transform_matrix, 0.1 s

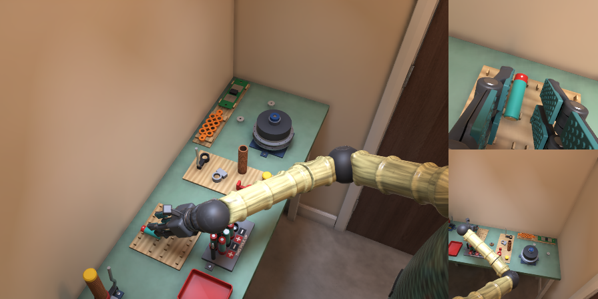R 807 72 93, 74 15 -66, 18 -98 -1, 31. Base. Camera 274 501 1195, 37 -53 -76, -82 -57 0
matrix: 0.650 0.184 0.737 0.807 0.111 -0.983 0.147 0.072 0.752 -0.014 -0.660 0.093; gripper: 0.031
base: 0.000 0.000 0.000

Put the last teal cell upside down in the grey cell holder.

matrix: 0.662 0.169 0.731 0.811 0.107 -0.986 0.131 0.074 0.742 -0.008 -0.670 0.087
